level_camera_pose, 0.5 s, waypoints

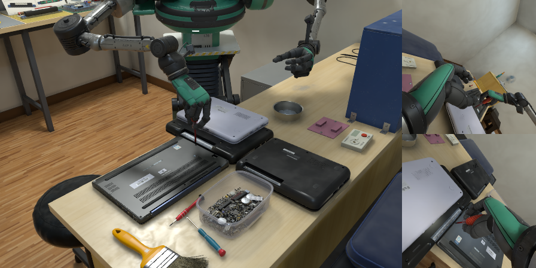R -28 489 882, -12 99 0, 85 11 -52, 9, tips 16 33 124, 24 59 126, 6 57 125, -10 43 56, -22 42 51. L 239 377 1042, -89 2 -46, -46 3 89, 42, tips 15 -18 124, 23 -75 126, 6 -75 125, -10 -40 66, -21 -39 60. Base. Camera 584, -1 51 86, 100 2 0
R493622471488599500585511448009t500500500i500500500m500500500r500500500l500500500 L560594510411502454454503589042t500500500i500500500m500500500r500500500l500500500 B500500500

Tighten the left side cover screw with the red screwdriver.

R493623471488599503572511431001t501517494i498490497m500495498
